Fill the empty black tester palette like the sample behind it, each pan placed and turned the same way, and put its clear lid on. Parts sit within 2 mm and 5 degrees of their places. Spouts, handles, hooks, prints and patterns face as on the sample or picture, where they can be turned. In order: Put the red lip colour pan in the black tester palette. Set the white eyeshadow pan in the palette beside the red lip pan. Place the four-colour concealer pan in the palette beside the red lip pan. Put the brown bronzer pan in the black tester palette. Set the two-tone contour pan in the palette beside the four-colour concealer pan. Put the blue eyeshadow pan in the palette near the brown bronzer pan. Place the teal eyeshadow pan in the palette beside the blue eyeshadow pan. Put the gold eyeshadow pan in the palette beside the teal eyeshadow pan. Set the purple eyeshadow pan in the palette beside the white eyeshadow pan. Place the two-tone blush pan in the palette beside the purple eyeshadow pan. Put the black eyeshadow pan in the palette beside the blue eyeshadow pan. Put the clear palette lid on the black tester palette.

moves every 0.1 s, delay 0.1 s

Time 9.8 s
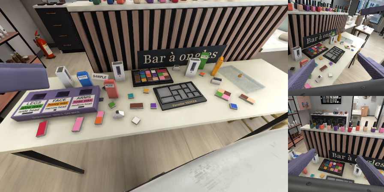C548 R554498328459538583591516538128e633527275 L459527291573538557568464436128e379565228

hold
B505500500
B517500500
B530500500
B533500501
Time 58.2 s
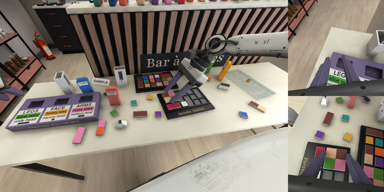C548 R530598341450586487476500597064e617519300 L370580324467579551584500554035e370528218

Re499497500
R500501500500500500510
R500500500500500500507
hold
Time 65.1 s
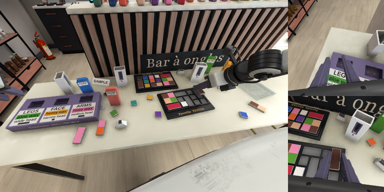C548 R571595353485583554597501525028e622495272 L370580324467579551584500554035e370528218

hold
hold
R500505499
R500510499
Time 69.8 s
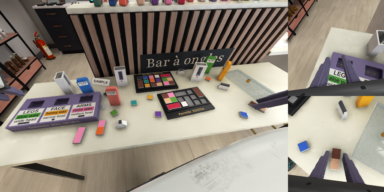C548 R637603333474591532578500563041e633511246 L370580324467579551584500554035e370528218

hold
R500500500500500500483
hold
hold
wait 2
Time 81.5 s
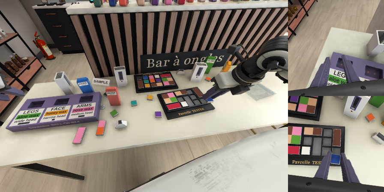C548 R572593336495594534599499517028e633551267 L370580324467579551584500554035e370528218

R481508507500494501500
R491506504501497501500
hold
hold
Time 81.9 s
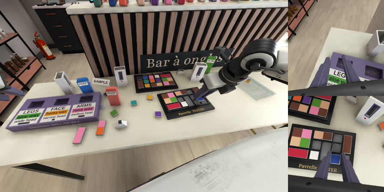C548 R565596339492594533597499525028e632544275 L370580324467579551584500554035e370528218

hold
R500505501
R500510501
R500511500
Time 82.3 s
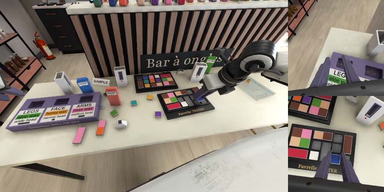C548 R565597339492594534597500524028e633544275 L370580324467579551584500554035e370528218

R500508500
R500506500
R500504500
R500502500
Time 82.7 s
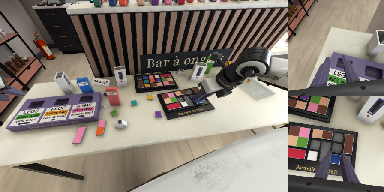C548 R565601339492594533597500524028e633545274 L370580324467579551584500554035e370528218

R500501500500500501510
R500501500500500501507
hold
hold
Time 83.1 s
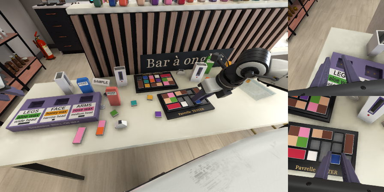C548 R565601339491594534597501524036e633545274 L370580324467579551584500554035e370528218

hold
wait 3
R500494500500499500500
R499487499500497500506
R495484498500493500500
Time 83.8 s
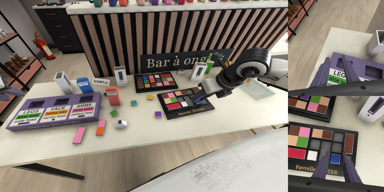C548 R565600339491594534597500525035e633545274 L370580324467579551584500554035e370528218

R490484498500488500500
R484485496500484500500
R480486494500482500500
R476489493500482500500
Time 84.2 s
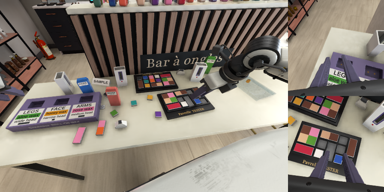C548 R561593338485594532591500541041e632544275 L370580324467579551584500554035e370528218

R474492493501482500500
R474494492500482500500
R474496491500482501500
R474497491500482501500
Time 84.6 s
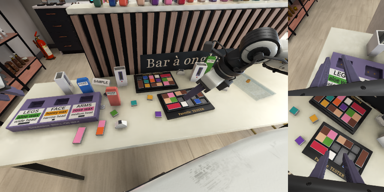C548 R550589334478594527576500564041e631537281 L370580324467579551584500554035e370528218

R474498491500482501500
R474498492500482501500
R474499492500481501500e491485515
R474500491500482501500
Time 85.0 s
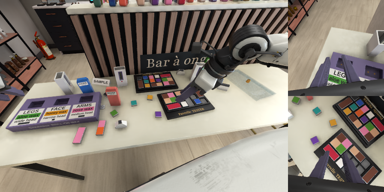C548 R539588330470593520556500583041e627528287 L370580324467579551584500554035e370528218

R474500491500482501500
R475499492501482501500
R475500491500482501500
R475500491500482501500
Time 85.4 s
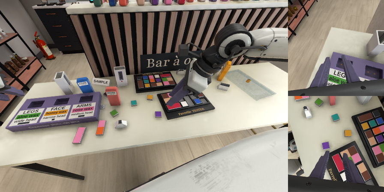C548 R527588327465593511530500595041e622520294 L370580324467579551584500554035e370528218

R475500491500482501500
R475500491500482501500
R475500491500482501500e476481516
R475500491500482501500e475483516
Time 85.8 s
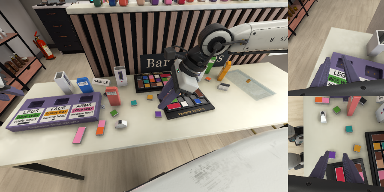C548 R516588322463593501503500600041e613513302 L370580324467579551584500554035e370528218

R475499491500482501500e473484515
R476500491500482500500e472486515
R476500492500482501500e472492515
R476500491500482501500e473497515
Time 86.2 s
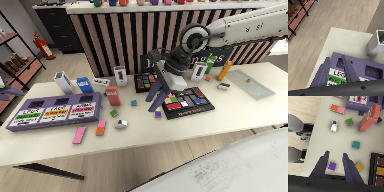C548 R505588318464593491475500597041e600505309 L370580324467579551584500554035e370528218

R476500491500482501500e473500515
R476500491500482501500e472501514
R476500492500482501500e470504514
R476500492500482500500
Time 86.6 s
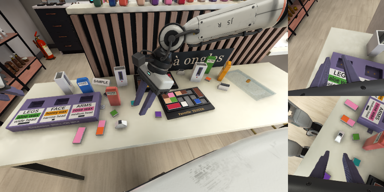C548 R494588314467592481449500586041e588504316 L370580324467579551584500554035e370528218

R476500491500482500500
R478499491499483501500e473512512
R486499495499489501500e486515509
R495500499500496501500e496509504
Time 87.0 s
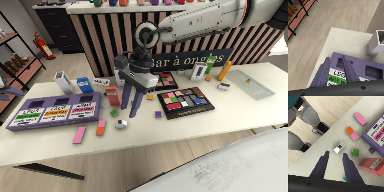C548 R484588310474592472428501569041e574507321 L370580324467579551584500554035e371528218

Re501503501
hold
hold
R501501505500503500500
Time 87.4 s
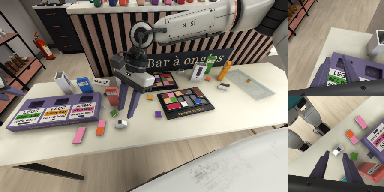C548 R482588310474592471425500566041e573510322 L370580324467579552584500554035e370528218

R502500510499506500500e504495497
R502500516499510501500e506493496
R502499520499513502500e509495496
R503500523499514502500
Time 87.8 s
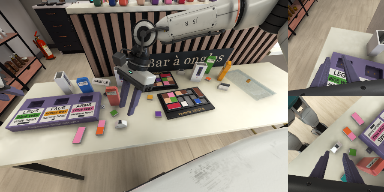C548 R483588314471592472431500573041e575508321 L370580324467579551584500554035e370528218

R504500525499515501500
R504500526499516501500
R503500525499516502500
R503504524500515502500
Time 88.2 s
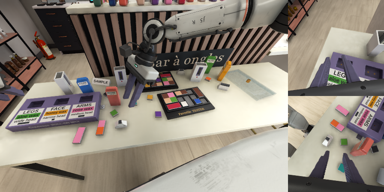C548 R484588325463590478450500586041e580508320 L370580324467579552584500554035e370528218

R503508522500515502500
R502513516499514502500
R502516509499513501500
R501514504500510501500
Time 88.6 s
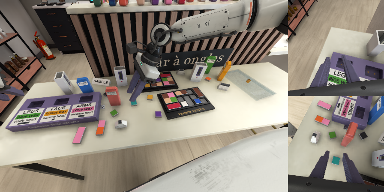C548 R486591334456589486470500596041e583509320 L370580324467579552584500554035e370528218

R500510501501507501500
hold
R500501500
hold
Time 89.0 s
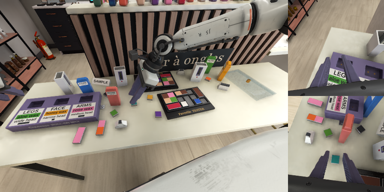C548 R486596335454588491481500598041e584509319 L370580324467579551584500554035e370528218

hold
R500508501e500508503
R499515501e498512505
R500516500499499500500e497508504
R500513500e497506503
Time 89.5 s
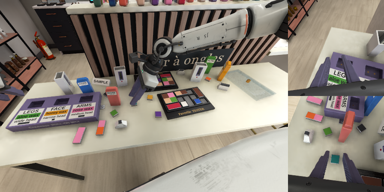C548 R486599335454588491481500598041e583511320 L370580324467579551584500554035e370528218

R500509500e497504502
R500505500
R500502500
hold
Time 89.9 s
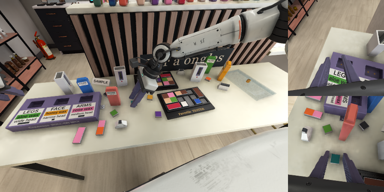C548 R486603335454588490480500598041e582513321 L370580324467579551584500554035e370528218

R500501500500500500483
hold
hold
hold
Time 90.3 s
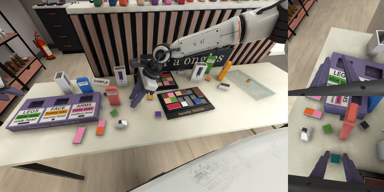C548 R486604335454588490480500598033e582513321 L370580324467579551584500554035e370528218

hold
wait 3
R500494500500501500500
R502487500500503500500
R507482501500507500500
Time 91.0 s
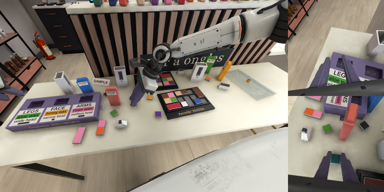C548 R486603335454588491481500598028e582513321 L370580324467579551584500554035e370528218

R512481502500511500500
R520483503500515500500
R527487504500517500500
R531492505500518500500
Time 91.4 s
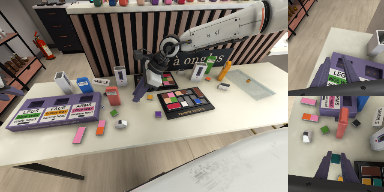C548 R491595336453588499497500600028e589506316 L370580324467579552584500554035e370528218

R532496505500518500500e526494481
R533498505500518499500
R533499506499518499500
R533500506499517499500
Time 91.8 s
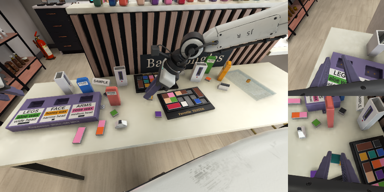C548 R505592339454588512524500597028e601502307 L370580324467579552584500554035e370528218

R533501505500517499500
R533501505500518500500
R533500505500518500500e524510480
R534500505500518499500e523514481
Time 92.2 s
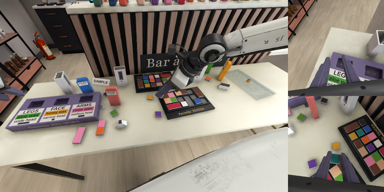C548 R520592341459588523549500587028e611503298 L370580324467579552584500554035e370528218

R535500505500518499500
R534500505500518499500
R533500505500518499500
R532500505500517499500
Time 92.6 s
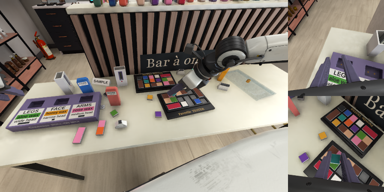C548 R535592343466588533571500570028e622512289 L370580324467579552584500554035e370528218

R530501504500516499500e515526484
R530501504499516499500e508503485
R532501504499517499500e503479483
R533502504500517499500
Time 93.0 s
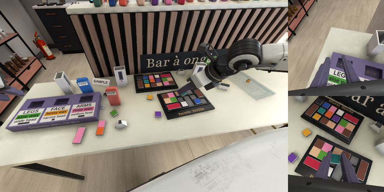C548 R548593345476588540586501551028e629520282 L370580324467579552584500554035e370528218

R531504503500515500500
R524505502500512500500
R516506502500510500500
R508505501500506499500
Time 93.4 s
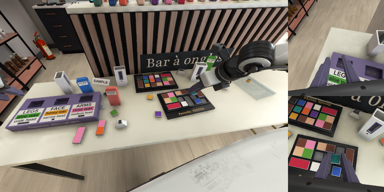C548 R561594347486588545595501530028e629511275 L370580324467579552584500554035e370528218

R503503500
R500501500500500500500
R500500500
hold
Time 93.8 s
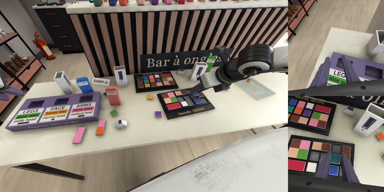C548 R563595347489588545597500524028e629511275 L370580324467579551584500554035e370528218

hold
R500503500
R500507500
R500508500
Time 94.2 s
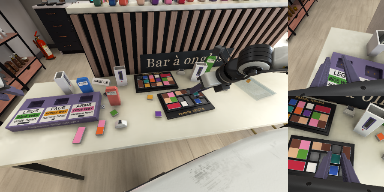C548 R563596347488588545597500525028e629511275 L370580324467579552584500554035e370528218

R501507500
R500505500
R500504500
hold
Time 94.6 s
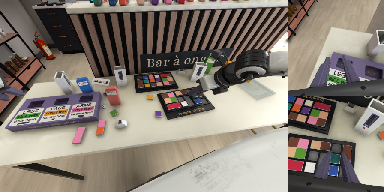C548 R564599347488588545597500524028e629513276 L370580324467579551584500554035e370528218

R500501500500500500510
R500501500500500500507
hold
R500500500
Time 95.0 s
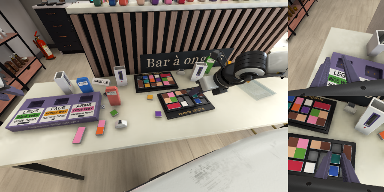C548 R564599347488588545597500525031e629513277 L370580324467579551584500554035e370528218

hold
hold
R500499500
R500494500
R499489500
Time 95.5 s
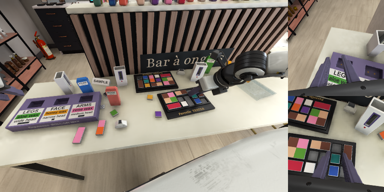C548 R564599347488588545597500524035e629513277 L370580324467579551584500554035e370528218

R494486498
R489485496
R483489493
R479494492e500521515
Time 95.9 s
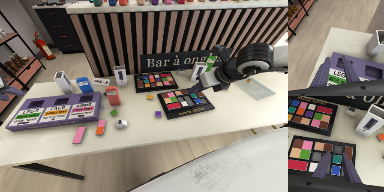C548 R561593346488588545597500525035e629512276 L370580324467579551584500554035e370528218

R483498494
R489500496
R494500498
hold
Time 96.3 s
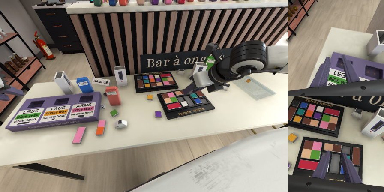C548 R554592344489588545597500524035e629521282 L370580324467579551584500554035e370528218

hold
Re500506501
Re503522501
Re504535502
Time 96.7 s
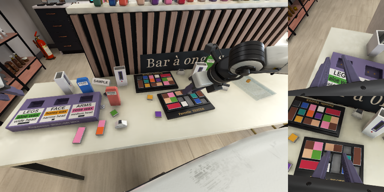C548 R554592344488588545597500524035e629522282 L370580324467579552584500554035e370528218

Re501536502
Re499538501 Le500498500
Re498540501
R501500500e495540501
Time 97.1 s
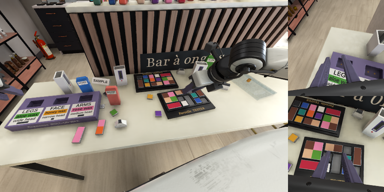C548 R553591344488588545597500525035e630537283 L370579324467579551584500554035e371526218

Re491541502
Re488541503
Re486539503
Re487531502
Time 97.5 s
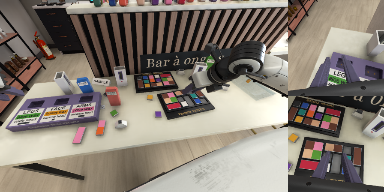C548 R553592343488589545597501525035e626556283 L370580324467579552584500554035e371526218

hold
hold
hold
R491500501501503500506e493502511
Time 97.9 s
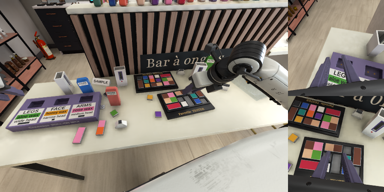C548 R554592344488589545597500525035e623564284 L370580324467579552584500554035e371526218

R481500502501505500500e483507523
R471500503502507500500e471514533
R463500504503509501500e461514539
R457499504503511501500e453508544
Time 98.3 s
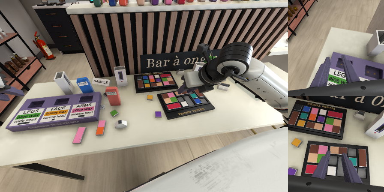C548 R546592344492588547598500518041e616567293 L370580324467579551584500554035e371526218

R454499504503511500500e449500544
R453499504503511500500e450486543
R454500503503511500500e454472540
R458502503503510500500e457469532
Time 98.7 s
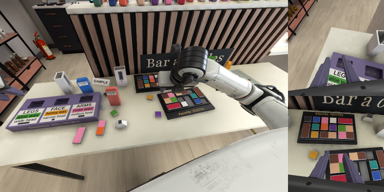C548 R526592346500585552600500501041e594567312 L370580324467579551584500554035e371526218

R463504503503509500500e461475523
R474507501502507501500e471483514
R484509501501505501500e482491507
R493507500e493495503
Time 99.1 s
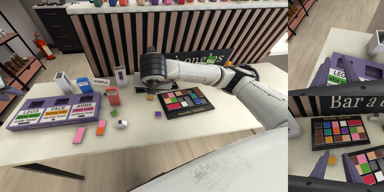C548 R511594347509583556599499486041e577556323 L370580324467579551584500554035e371526218

hold
hold
hold
R500508501e503497500
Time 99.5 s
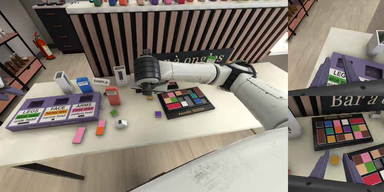C548 R509595347509583556599500484041e575555324 L370580324467579551584500554035e371526218

R501515501e505495500
R501516501500501500500e504497500
R500513500e501498500
R500509499e502496501
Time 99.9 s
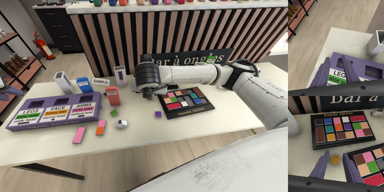C548 R509600348509583556599500484041e576554324 L370580324467579552584500554035e370526218

R500506500e502495501
R500503500
hold
hold
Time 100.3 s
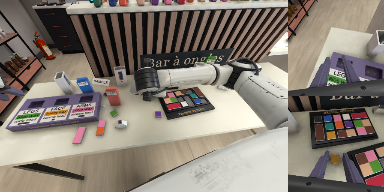C548 R509603348510583556599500483041e576552324 L370580324467579552584500554035e371526218

R500500500500500500483
hold
hold
hold
hold
